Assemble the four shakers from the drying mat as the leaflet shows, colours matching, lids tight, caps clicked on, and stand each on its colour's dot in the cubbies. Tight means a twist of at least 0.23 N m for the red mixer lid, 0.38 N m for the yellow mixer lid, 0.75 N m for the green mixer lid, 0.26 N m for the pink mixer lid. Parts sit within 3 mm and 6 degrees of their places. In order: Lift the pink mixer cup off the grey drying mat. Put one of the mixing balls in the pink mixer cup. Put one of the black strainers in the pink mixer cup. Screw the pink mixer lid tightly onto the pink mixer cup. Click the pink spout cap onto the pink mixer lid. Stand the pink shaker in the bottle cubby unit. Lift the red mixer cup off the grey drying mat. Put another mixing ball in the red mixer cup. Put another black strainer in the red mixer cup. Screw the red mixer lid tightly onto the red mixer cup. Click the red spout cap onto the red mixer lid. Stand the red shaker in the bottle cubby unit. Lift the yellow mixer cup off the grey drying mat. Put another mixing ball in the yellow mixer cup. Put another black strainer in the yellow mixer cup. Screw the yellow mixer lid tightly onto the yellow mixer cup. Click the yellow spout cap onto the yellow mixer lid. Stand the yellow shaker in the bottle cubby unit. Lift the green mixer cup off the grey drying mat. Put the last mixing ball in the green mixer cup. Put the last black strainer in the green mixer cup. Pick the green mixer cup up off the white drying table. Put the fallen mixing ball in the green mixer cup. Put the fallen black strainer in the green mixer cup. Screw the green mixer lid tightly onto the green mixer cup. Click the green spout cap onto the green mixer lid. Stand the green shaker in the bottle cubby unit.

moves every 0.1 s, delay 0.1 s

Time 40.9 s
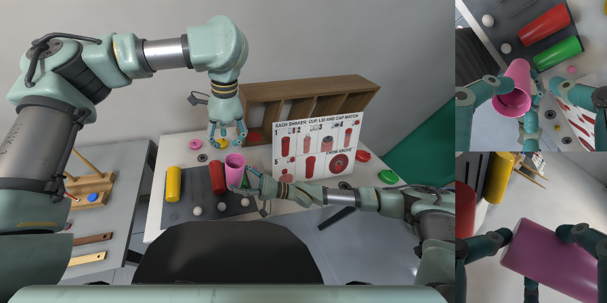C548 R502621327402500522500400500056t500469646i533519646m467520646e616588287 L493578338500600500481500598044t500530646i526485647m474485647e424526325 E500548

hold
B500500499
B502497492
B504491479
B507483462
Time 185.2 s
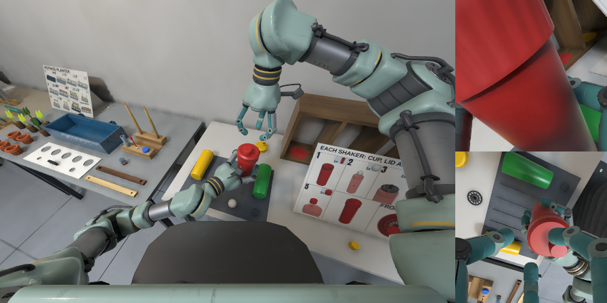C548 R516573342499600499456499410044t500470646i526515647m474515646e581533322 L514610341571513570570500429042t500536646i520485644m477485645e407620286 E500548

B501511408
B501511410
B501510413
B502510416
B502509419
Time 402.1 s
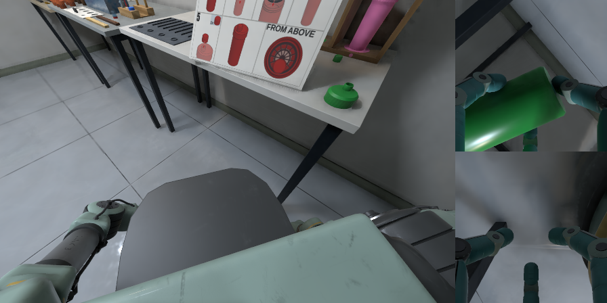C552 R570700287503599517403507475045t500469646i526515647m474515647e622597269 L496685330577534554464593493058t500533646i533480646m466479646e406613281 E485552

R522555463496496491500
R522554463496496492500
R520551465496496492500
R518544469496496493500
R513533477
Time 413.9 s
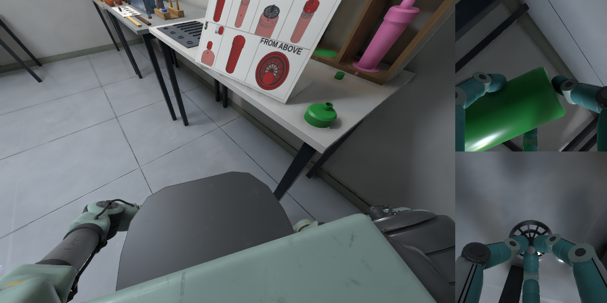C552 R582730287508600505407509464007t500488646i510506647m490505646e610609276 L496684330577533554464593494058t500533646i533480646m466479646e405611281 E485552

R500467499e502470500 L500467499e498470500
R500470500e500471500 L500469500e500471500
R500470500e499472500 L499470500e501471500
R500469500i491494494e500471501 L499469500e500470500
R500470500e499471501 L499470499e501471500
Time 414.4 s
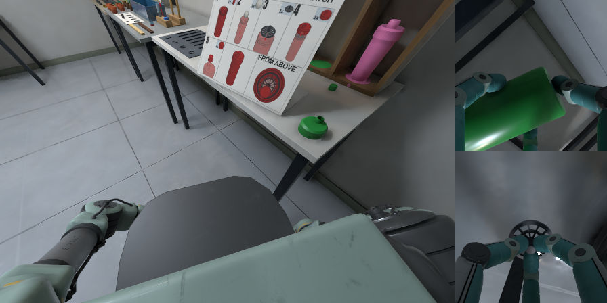C552 R582729287508600505407509464007t500488646i510506647m490505646e611608276 L496683330577534554464593493058t500533646i533480646m466479646e405611281 E485552

R500469500e499471501 L500469499e501471500
R500469500e499471500 L500469499e501470500
R499468499e500470500 L500468499e500470500
R500469499e500471500 L500469499e501470501
R500470499e499472501 L500470499e501471501
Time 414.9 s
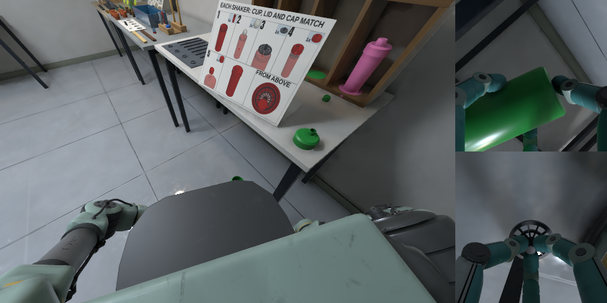C552 R582729287508600505407509465007t500488646i510505646m490505646e611608276 L496683329577534554464593493058t500533646i533480646m466479646e405611281 E485552

R500470499e500471501 L500469500e500471501
R500470500e500472501 L500469500e500472500
R500470500e500472500 L500470500e500472500
R500471500e499472500 L499471499e501472500
R500471499e498472500 L499472499e502472500
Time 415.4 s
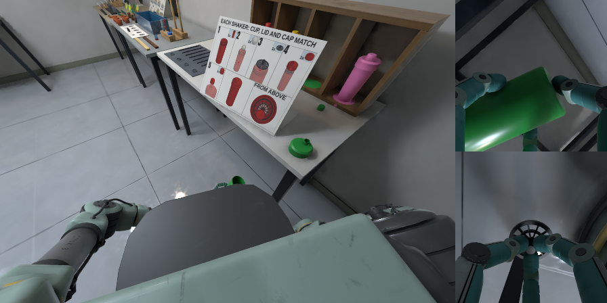C552 R582729287508600505407509464007t500488646i510505646m490505646e611608276 L496683330577534554464593493058t500533646i533480646m466479646e405611281 E485552

R499470499e499471501 L500470499e501470500
R499470499e499472501 L500470499e501471501
R499471500e499472501 L500470499e500471501
R500471500e499473500 L500471499e501472501
R500470500t500508496i491495495m508494495e500472500 L500470499e500472500
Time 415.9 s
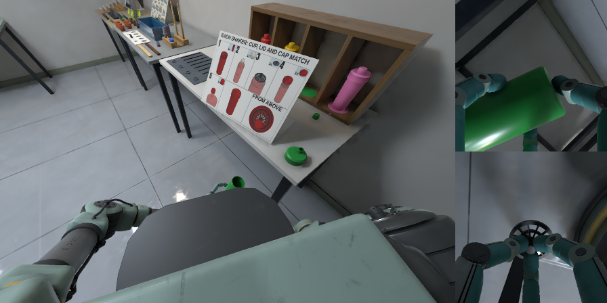C552 R582729287508600505407509465007t500488646i510505646m490505646e611609276 L496683329577534554464593493058t500533646i533480646m466479646e405612281 E485552

R500471500e500472500 L500470499e500472500
R500470499e500472501 L500470499e500472500
R500471499e499473501 L499471499e501472500
R500471499e499472501 L499471500e501471501
R500471500e499472501 L499470500e501471501
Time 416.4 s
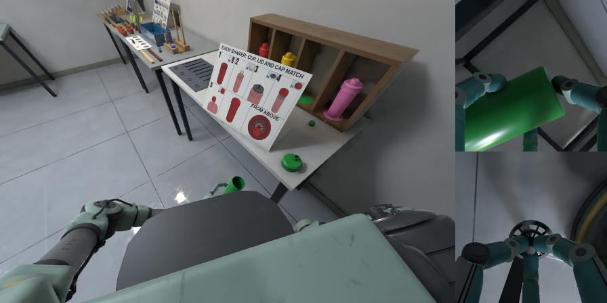C552 R582729287508600505407509465007t500488646i510506646m490505646e611608276 L496683329577534554464593493058t500533646i533480646m466479646e405611281 E485552

R499471500e499472501 L500470499e501471501
R499469500e500471501 L500469499e500471500
R500470499e499472500 L500470499e501472500
R500469499e500471500 L499469499e500471500
R500470499e500471500 L499470499i464511485e501471501
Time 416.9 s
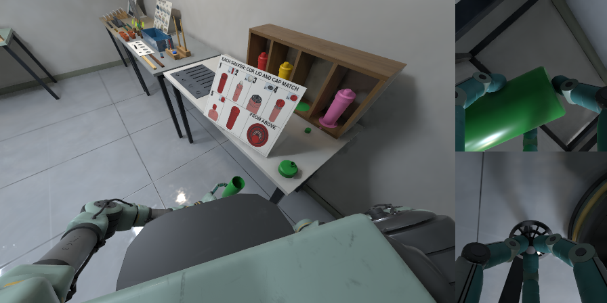C552 R582729287508600505407509465007t500488646i510506646m490505646e611608276 L496683329577534554464593494058t500533646i533480646m466479646e405611281 E485552

R499470499e500471501 L499470499e500471501
R500470499e500472501 L500470499m538510483e501472501
R500471499e499472501 L500471499t499488496e501472500
R500472500e498473500 L500471499t499488496e502472500
R500474499e497474500 L500473499t499488496e504472500
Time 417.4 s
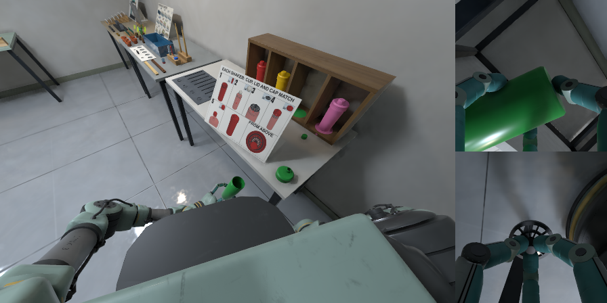C552 R582729287508600505407509465007t500488646i510506646m490505646e611608276 L496683329577534554464593493058t500533646i533480646m467479646e405611281 E485552

R499477499e495476500 L500476499t499489496e505474500
R500480499e497480501 L500481499t499489496i463510484e504479501
R499485500e498486501 L500485499t499489496e503485501
R499490500e499491501 L499490499t499489497e501491501
Lt499489497
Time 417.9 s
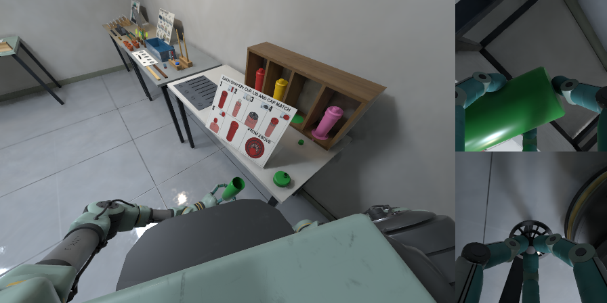C552 R582731287508600505407509464007t500488646i510506646m490505646e610611276 L496685329577534554464593493058t500533645i533480646m467479646e406613281 E485552

Lt499489497
Lt499489497
Lt499489497
Lt499489497
Lt499489496
Lt499489496
Lt499489496 B502504495
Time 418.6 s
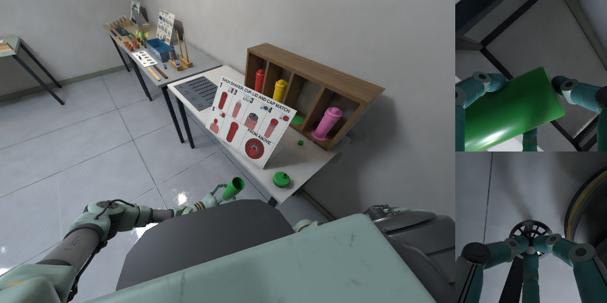C552 R582731287508600505407509464007t500488646i510506646m490505646e610611276 L495685329577534554464593493058t500533645i533480646m467479646e406613281 E485552

R500498499 L500498499t499489497 B507513486
Lt499489497 B513526473
Lt499489497 B519537461
Lt499489497 B524547451
Ri492494496m509495496 Lt499489497 B529554443
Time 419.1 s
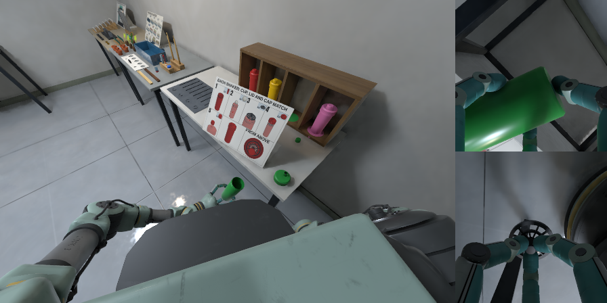C552 R581731288508600505407509464007t500488646i510506646m490505646e608611276 L494685330577533554464593494058t500533646i533480646m467479646e404613281 E485552

Lt499489497 B532560437
Lt499489497 B534562433
Lt499489497 B534562433
Lt499489497 B532559436
Lt499489496 B529555441
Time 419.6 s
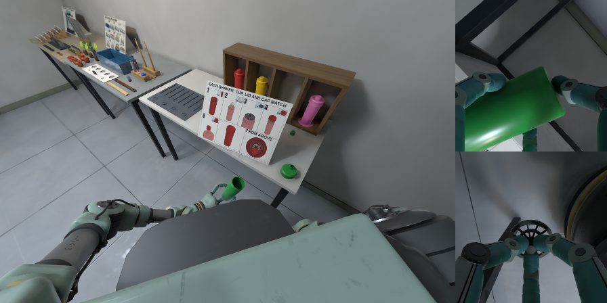C552 R582731287508600505407509465007t500488646i511505647m490506647e612611278 L496685330577533554464593493058t500533646i533480646m467479646e409613279 E485552

Lt499489496 B525548448
Lt499489496 B521540458
Lt499489497 B515529470
Lt499489497 B509517482
Lt499489497
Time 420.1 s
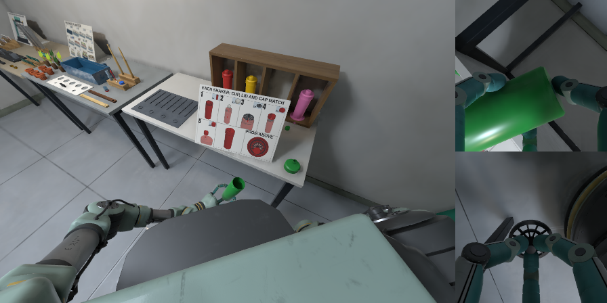C552 R583730287508600505407510465007t500488646i511505647m490506647e612611275 L497685329577533554465593493058t500533645i533480646m467479646e408613281 E485552

Lt499489497
Lt499489497
Lt499489497
Lt499489497
Ri491495495m508494495 Lt499489497
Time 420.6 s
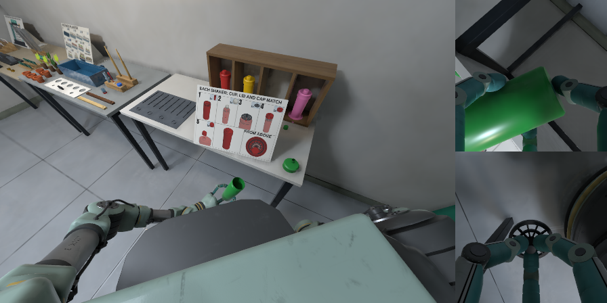C552 R582731287508600505407509464007t500488646i511505647m490506647e609611276 L495685329577534554464593493058t500533646i533480646m467479646e405613281 E485552

Lt499489497
Lt499489496
Lt499489496
Lt499489497
Lt499489497
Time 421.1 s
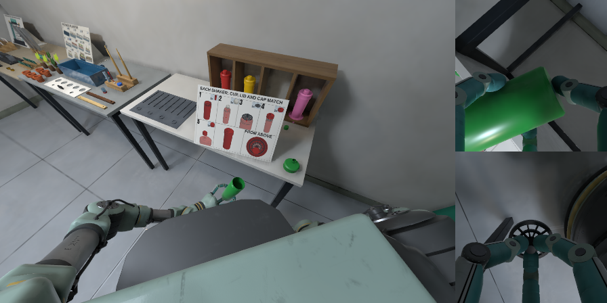C552 R582731287508600505407509464007t500488646i510505647m490505647e610611276 L496685329577534554464593493058t500533646i533480646m467479646e406613281 E485552

Lt499489497
Lt499489497
R497493502499497499500 Lt499489497
R491480509498489498500 Lt499489497
R483464517496481497500 Lt499489497
R477450524494473496500 Lt499489496
R473443526492469496500 Lt499489496
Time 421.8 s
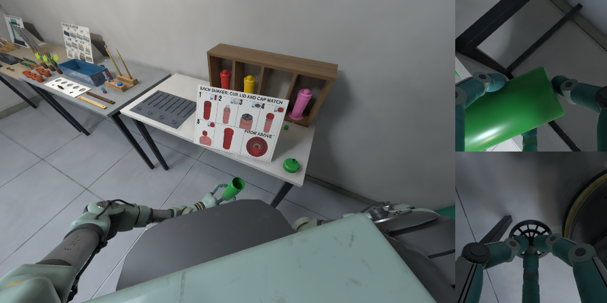C552 R579725290509599504412510453007t500488646i510505647m490505647e611606281 L496685329577534554464593493058t500533646i533480646m467479646e406613281 E485552

R471439528491467496500 Lt499489497
R470438528491466497500 Lt499489497
R470437529491466497500 Lt499489497
R471437529491466498500 Lt499489497
R470437530491467498500 Lt499489497
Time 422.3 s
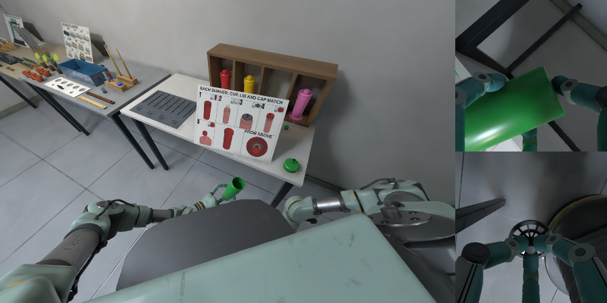C552 R569704300513599498438507422007t500488646i510505647m490505647e613598292 L496685329577533554464593493058t500533646i533480646m467479646e406613281 E485552

R470438530491468499500 Lt499489497
R470438530491469499500 Lt499489497
R469438530492469500500 Lt499489497
R469438530492470500500 Lt499489496
R468439530493470501500 Lt499489496
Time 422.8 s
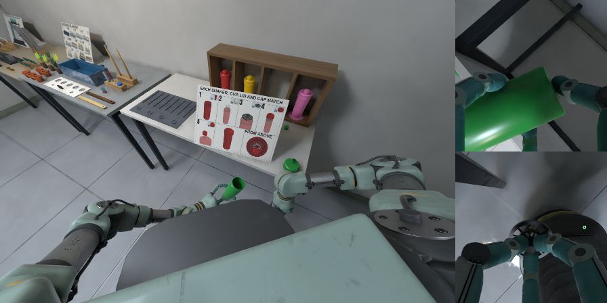C552 R557677313517598493481496402007t500488646i510505647m490505647e608588307 L496685329577533554464593493058t500533646i533480646m467479646e406613281 E485552

R468439529493471502500 Lt499489497
R467438527494472502500 Lt499489497
R467437524494473503500 Lt499489497
R466437522495473503500 Lt499489497
R465437520496474504500 Lt499489497
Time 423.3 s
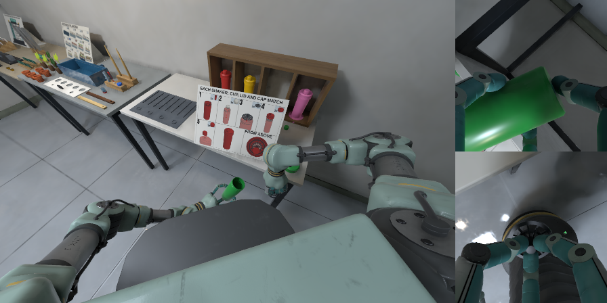C552 R544653325517598491520488403007t500488646i510505647m490505647e601578320 L496685329577533554464593493058t500533646i533480646m467479646e406613281 E485552

R464437519496475504500 L498491501500499499500t499489497
R464436517497475505500 L494477504501496497500t499489497
R463436515498475505500 L490461508502494494500t499489496
R463436513499476505500 L486448511503491492500t499489496
R462436512499477505500 L486441512503491491500t499489497e472485495
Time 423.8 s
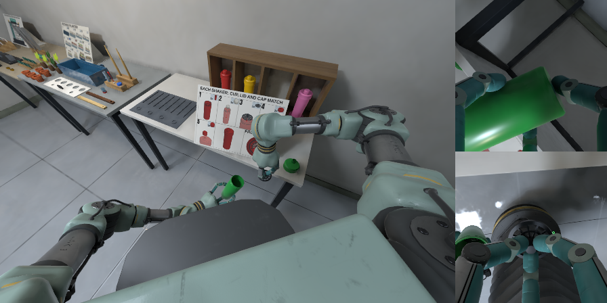C552 R530629332513599492553486417007t500488646i510505647m490505647e591564331 L494678331576530557468594493058t500533646i533480646m467479646e400611279 E485552

R462436512500477506500 L488438513504490490500t499489497e474484496
R462436512500477506500 L492436514504490490500t499489497e479485499
R462437512501478506500 L496436514504490490500t499489497e484488499
R463437512502478506500 L500436514504490490500t499489497e489490501
R462437512503479506500t501508496i491496495m509495494 L504436513504491489500t499489497e494491503
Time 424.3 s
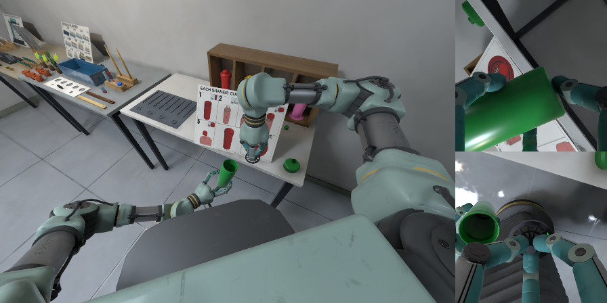C552 R517606337508600495576491435007t500488646i510505647m490505647e582552337 L490656336571519567480598493058t500533646i533480646m467479646e393606278 E485552

R462437513503479506500 L508437513504491489500t499489497e499494505
R461438513504479506500 L511438513504491489500t499489497e504497507
R464448512504480505500 L513442512504491490500t499489496e508499509
R469466510504484505500 L512449510504492491500t499489496e509500509
R478484507503488503500 L509461507503494493500t499489497
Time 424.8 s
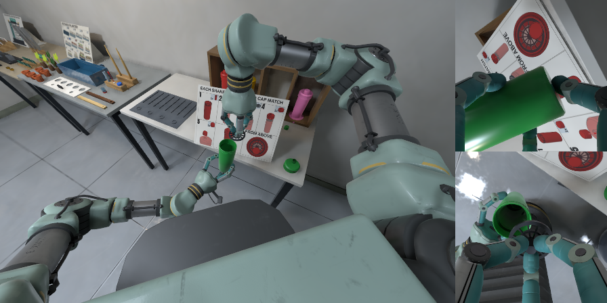C552 R500581343500600502592500462007t500488646i510506647m490506646e567537341 L494630343563505577496600497058t500533646i533480646m467479646e393603280 E485552

R487495504 L506476504t499489497
L503488501t499489497
Lt499489497m538511483
Lt499489497
Lt499489497
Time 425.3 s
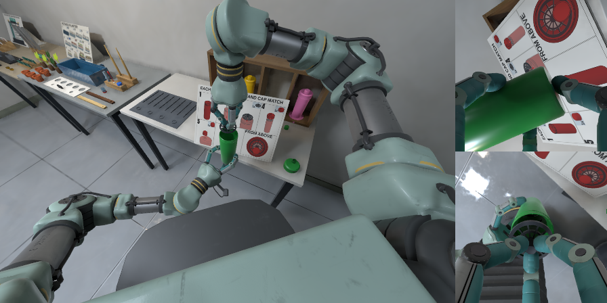C552 R496579345498600504595503469007t500488646i510506647m490506646e565537341 L495622344560501580501600499058t500533646i533480646m467479646e394604281 E485552

Lt499489497
hold
Lt499489496
R501499498 Lt499489496
hold
Lt499489497
Lt499489497
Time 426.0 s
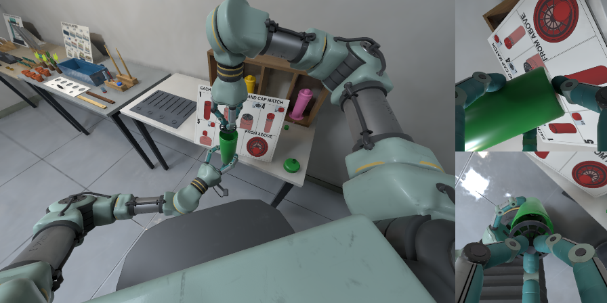C552 R496579345498600504595503469007t500488646i510506647m490506646e565537341 L495622344560501580501600499058t500533646i533480646m467479646e394604281 E485552

Lt499489497
Lt499489497
R500499498 Lt499489497
R500503497 Lt499489497
R501509497501500501500 Lt499489497
R501514497 Lt499489497
R501517498 Lt499489497
R500518498 Lt499489497
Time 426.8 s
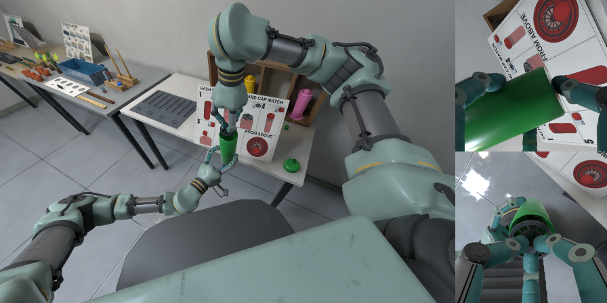C552 R496583344497600504595504469007t500488646i510506647m490506646e566541342 L495622344560501580501600499058t500533646i533480646m467479646e394604281 E485552

R500517499
R499516499
R500513499 Lt499489496
Lt499489496
Lt499489497
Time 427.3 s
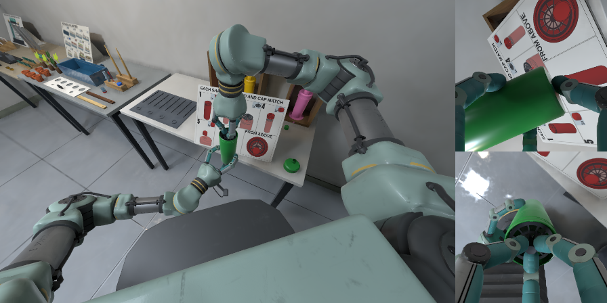C552 R496589344497600504595504469007t500488646i510506647m490506646e566546342 L495622344560501580501600499058t500533646i533480646m467479646e394604281 E485552

R500500499 Lt499489497
Lt499489497
Rt501507496i491494495m509495495 Lt499489497
Lt499489497
Rt500504498i495497497m505497497 Lt499489497
Rt500501500i499500500m501500500 Lt499489497
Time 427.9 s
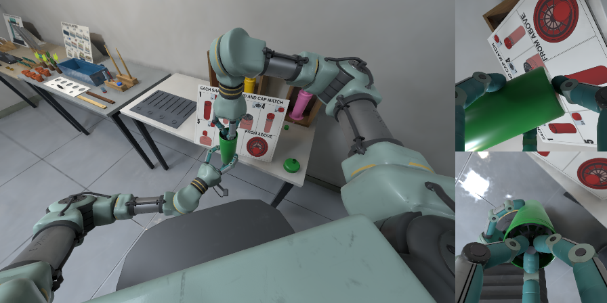C552 R496589345497600504595504469007t500488646i510506647m490506646e566547342 L495622344560501580501600499058t500533646i533480646m467479646e394604281 E485552

Rt500499500i501501500m499501500 Lt499489497
Rt500497500i502501500m498501500 Lt499489497
Rt500496500i503502500m497501500
Rt500496500i503502500m497502500
Ri504502500m496502500
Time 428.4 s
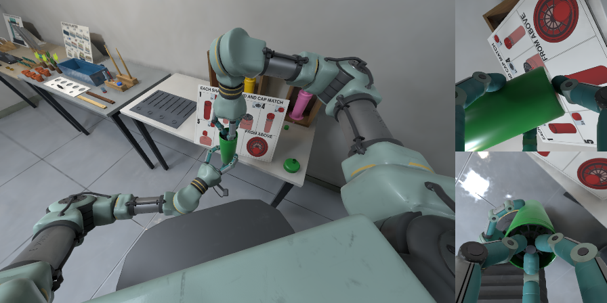C552 R496589345497600504595504469013t500485646i512508647m488507647e566547342 L495622344560501580501600499058t500533646i533480646m467479646e394604281 E485552

Lt499489496
R500499498 Lt499489496
Rt500499501
R500495498 Lt499489497
R500486498 Lt499489497
R500478499 Lt499489497
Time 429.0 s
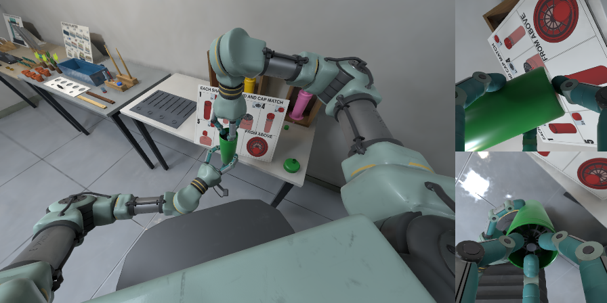C552 R496589344497600504595504469020t500482647i516509647m485509646e566546342 L495622344560501580501600499058t500533646i533480646m467479646e394604281 E485552

R500472499 Lt499489497
R500475498 Lt499489497
R500482498 Lt499489497
Lt499489497
Lt499489497
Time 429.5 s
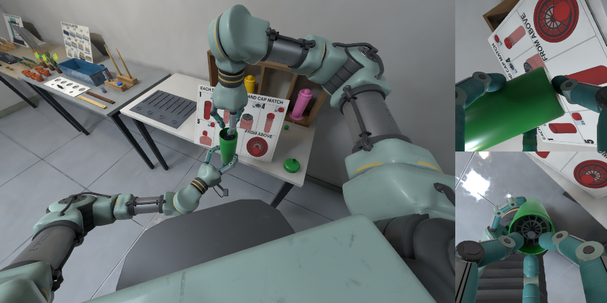C552 R496581344497600505595504469021t500482647i516509647m484509647e566539342 L495622344560500580501600499058t500533646i533480646m467479646e394604281 E485552

hold
R500499499
R501497499t500497500i502501500m497501500
R505484499500501500500t500489500i510505500m490506500
R511470501499503500500t500481500i517509500m483510500
R529474504498507501500t500476500i522512500m479513500
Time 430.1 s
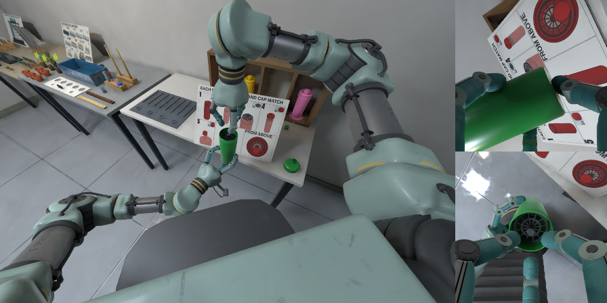C552 R497579344497600504595504469034t500475647i521512647m479512647e566538341 L495622344560501580501600499058t500533646i533480646m467479646e394604281 E485552

R547491507497511502500t500475500i523513500m477513500
R561513510497514503500m484509500e560523483
R566527512497515503500t500491499e562535480
R565535512497514502500
R563539511497513501500
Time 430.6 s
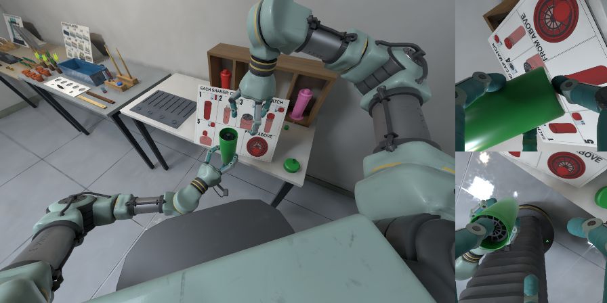C552 R516579348494600501589506454091t500446647i546526647m454527647e583538336 L495622344560501580501600499058t500533646i533480646m467479646e394604281 E485552

R561541510497513501500
R559542509498512500500
R558544508498511500500
R557545508499509499500
R557547508499508498500
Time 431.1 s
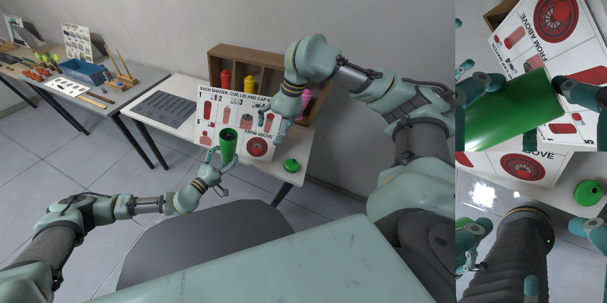C552 R540596352493600498580505440092t500446646i547527647m453527647e603553324 L495622344560501580501600499058t500533646i533480646m467479646e394604281 E485552

R556548508500508497500
R554549507500507497500
R553550507501507496500
R551551507501506496500
R548552506502505496500
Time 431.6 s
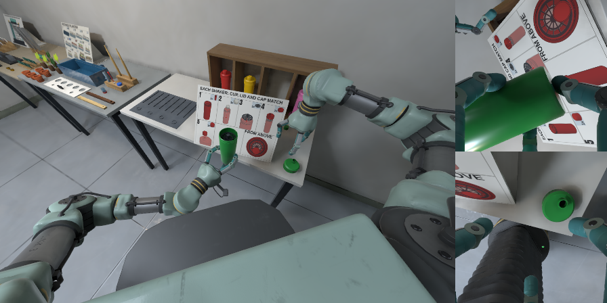C552 R563618356497600498573501431092t500446646i547527647m453527647e617563309 L495622344560501580500600499058t500533646i533480646m467479646e394604281 E485552

R538550505502504496500
R526545503
R513531501
hold
hold
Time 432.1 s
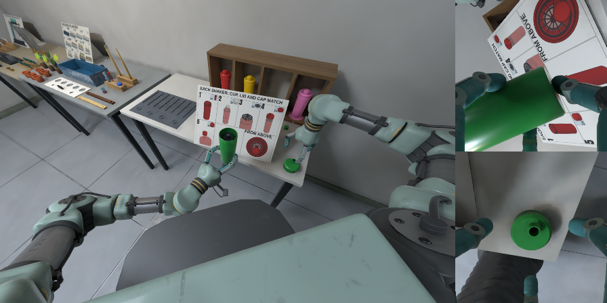C552 R574634358500600500570500429092t500446646i547527647m453527647e619567304 L495622344560501580500600499058t500533646i533480646m467479646e393604281 E485552

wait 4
R499498499
hold
hold
R497509492
R495521486
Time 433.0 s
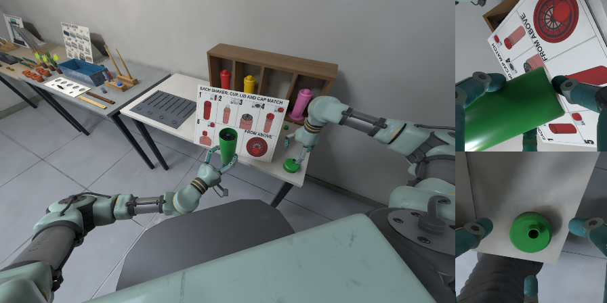C552 R574635358500600500570500429092t500446646i547527647m453527647e619568304 L495622344560501580501600499058t500533646i533480646m467479646e394604281 E485552

R495534483
R496538485
R497536491
R498530495
R498522498
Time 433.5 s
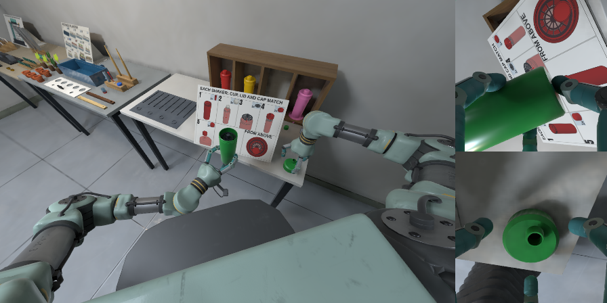C552 R573648353500600500570500429092t500446646i547527647m453527647e619572302 L495622344560501580501600499058t500533646i533480646m467479646e394604281 E485552

R499514498
R499507498
hold
hold
hold
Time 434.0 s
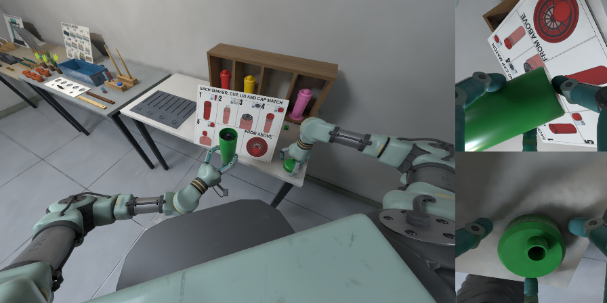C552 R573653353500600500570500429092t500446646i547527647m453527647e618575302 L495622344560501580501600499058t500533646i533480646m467479646e394604281 E485552

Rt500505500i497498500m503498500
Rt500512500i490495500m510494500
Rt500512500i490495500m510494500
Rt500512500i490494500m510494500
Rt500511500i489494500m511494500
Rt500505499i492496498m508496498
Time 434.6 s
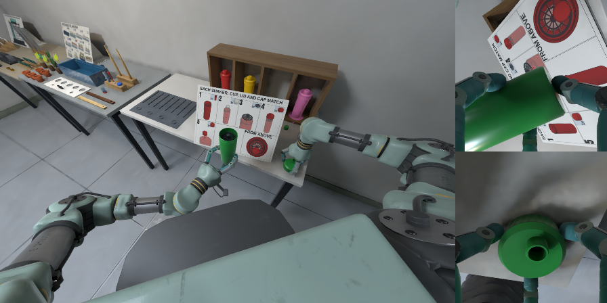C552 R572653353500600500570500429068t500459647i537521647m463521647e618575302 L495622344560501580501600499058t500533646i533480646m467479646e394604281 E485552

Rt500516495i478487492m522488492
R500499499t500527490i466480484m534480484
R500496499t500529489i463479482m536479482
R499482499
R497464500500498500500m535480483
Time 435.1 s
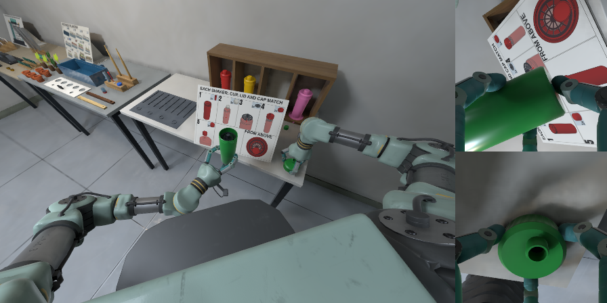C552 R573653353500600500570500429065t500461646i536521646m465520646e618575302 L495622344560501580501600499058t500533646i533480646m467479646e394604281 E485552

R491446503500494499500
R483435505501489499500
R474431508501485499500
R468431510501483499500
R464433512500482498500
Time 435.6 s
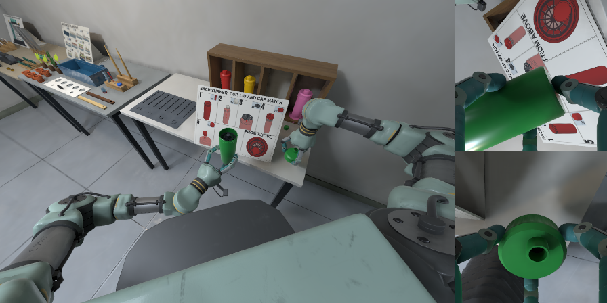C552 R566629356501600501579500439065t500461646i536521646m465520646e617568307 L495622344560501580501600499058t500533646i533480646m467479646e393604281 E485552

R462434513500482498500
R459436513500482498500
R457437512500481499500 L498498500
R453440510500480499500 L490499505500501499500
R449442507500479499500 L480499512500502499500
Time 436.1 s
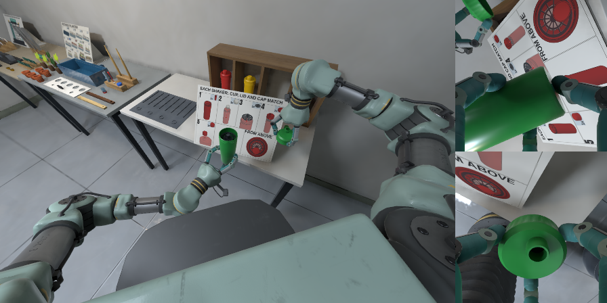C552 R552607360502600502591499459065t500461646i536521646m465520646e609561318 L495622344560501580501600499058t500533646i533480646m467479646e394604281 E485552

R444447504500478499500 L471500519500503499500
R440451501499477500500 L467500521499504499500e480482498
R436457498499476500500 L468501520e482484498
R433463495499475500500 L473500516499503499500e486486499
R431468492499475500500 L483500510
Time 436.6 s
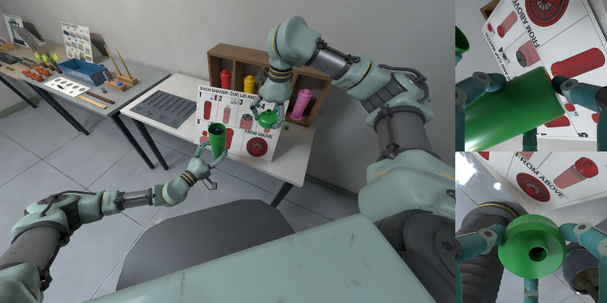C552 R530587362502600501599498489065t500461646i536521646m465520646e592549332 L485623352563500578502600498058t500533646i533480646m467479646e387599280 E485552

R430473489499474500500 L491499505500501500500
R428476487499474501500 L497498501
R428479486499473501500
R427482486499472501500
R430486486499473501500
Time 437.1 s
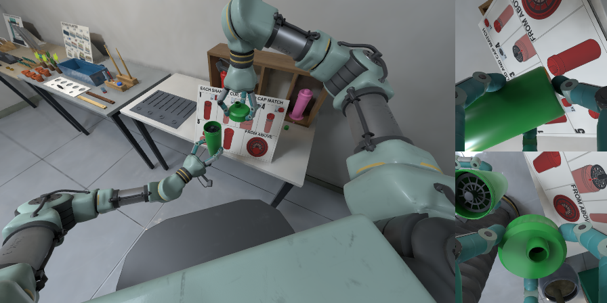C552 R502578359502600500597498524065t500461646i536521646m465520646e568541341 L481623354564500577502600498058t500533646i533480646m467479646e385597279 E485552

R441495488499476501500
R456504490500482502500
R475508494500489501500
hold
hold
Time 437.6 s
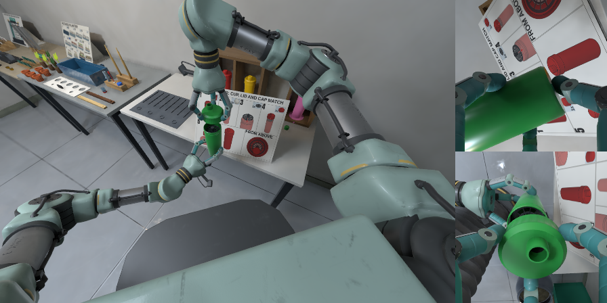C552 R483577355501600500587500550065t500461646i536521646m465520646e548542344 L482623354564500577502600498058t500533646i533480646m467479646e386597279 E485552

R500499498500499501500
Rm536481483
hold
hold
hold
